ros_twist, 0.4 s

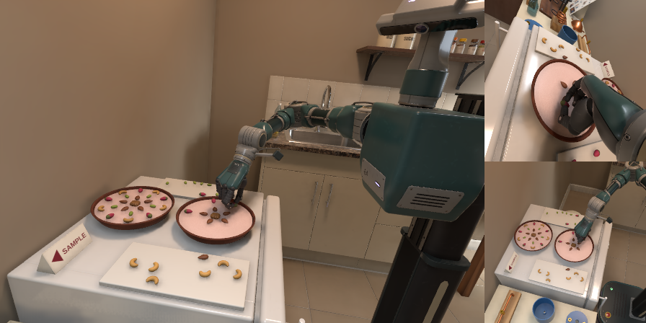R 437 -79 52, 1 -2 -100, 42 91 -1, 2, tips 17 34 106, 18 58 107, 6 44 67, -10 41 60, -22 41 54. Base. Camera 369 579 432, 8 -94 -33, -99 -11 9

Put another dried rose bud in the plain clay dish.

twist: {linear: {x: -0.049, y: 0.189, z: -0.032}, angular: {x: 0.01, y: 0.00, z: -0.19}}
gripper: {position: 0.000}
thumb: {thumb_x: 0.000, thumb_y: 0.000, thumb_z: 0.000}
index: {index_x: 0.000, index_y: 0.000, index_z: 0.000}
middle: {middle_x: 0.000, middle_y: 0.000, middle_z: 0.000}
ring: {ring_x: 0.000, ring_y: 0.000, ring_z: 0.000}
little: {little_x: 0.000, little_y: 0.000, little_z: 0.000}
cmd_vel: {linear: {x: 0.000, y: 0.000}, angular: {z: 0.000}}
